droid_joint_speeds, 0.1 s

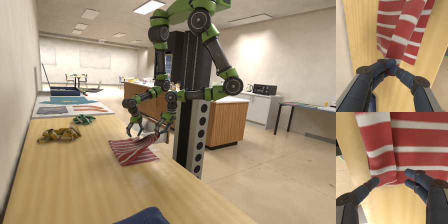R joints -16 -17 92 9 -108 17, 271 -153 853, 10 -1 -99, 99 -1 10, 49, tips 0 -34 145, 12 32 146, -12 33 147. L joints -49 -40 120 1 -82 48, 243 130 951, 62 0 -78, -78 0 -62, 0, tips 0 1 143, 12 -1 145, -12 -6 148. Torso joints 835. Base. Camera 784 1032 1309, -54 -81 -21, -84 54 7

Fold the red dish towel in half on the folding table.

[0.00, 0.00, 0.00, 0.00, 0.00, 0.00, 0.61, 0.000, 0.000, 0.000, 0.000, 0.000, 0.000, 0.000, 0.000, 0.000, -1.08, -0.09, -0.01, -0.42, 0.15, 1.18, 1.00, 0.000, 0.000, 0.000, 0.000, 0.000, 0.000, 0.000, 0.000, 0.000, 0.000, 0.000, 0.000, 0.00]
